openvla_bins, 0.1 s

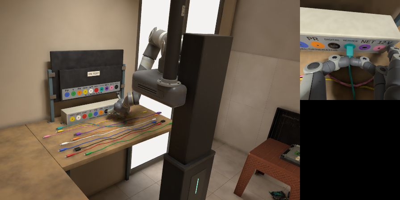R -255 87 1640, -54 35 77, 75 -20 63, 0, tips 0 -11 157, 30 101 174, 0 7 159, -30 108 170. Base. Camera 675, 8 -94 -33

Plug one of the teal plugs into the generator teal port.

130 129 126 128 128 128 0 128 125 130 128 131 127 128 132 131 128 130 127 128 128 128
